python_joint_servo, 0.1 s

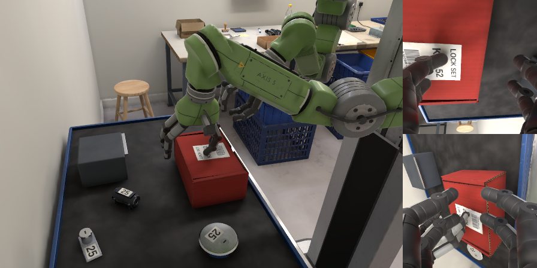R joints -38 -52 60 120 117 115 -3, 394 -84 146, 65 -2 -76, -75 10 -65, 26, tips 19 -21 147, 18 21 147, -18 21 147, -18 -21 146. L joints -20 -5 72 49 62 -137 -104, 520 -3 102, 8 -20 -98, 100 1 8, 78, tips 18 60 147, 18 -35 147, -18 -60 147, -18 60 147. Torso joints 818. Base. Camera 670 582 518, -24 -81 -53, -96 28 2
right.servo_j([-0.670, -0.899, 1.041, 2.088, 2.041, 2.011, -0.056])
right.gripper.move(0.026)
right.move_thumb(0.019, -0.021, 0.147)
right.move_index(0.018, 0.021, 0.147)
right.move_middle(-0.018, 0.021, 0.147)
right.move_ring(-0.018, -0.021, 0.146)
left.servo_j([-0.341, -0.085, 1.257, 0.859, 1.082, -2.398, -1.822])
left.gripper.move(0.078)
left.move_thumb(0.018, 0.060, 0.147)
left.move_index(0.018, -0.035, 0.147)
left.move_middle(-0.018, -0.060, 0.147)
left.move_ring(-0.018, 0.060, 0.147)
torso.move(0.818)
base.move(0.000, 0.000, 0.000)

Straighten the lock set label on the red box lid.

right.servo_j([-0.439, -0.910, 1.094, 2.120, 2.129, 2.140, -0.276])
right.move_ring(-0.018, -0.020, 0.147)
left.servo_j([-0.415, -0.138, 1.293, 0.870, 1.009, -2.457, -1.757])
left.gripper.move(0.099)
left.move_index(0.018, -0.057, 0.148)
torso.move(0.816)
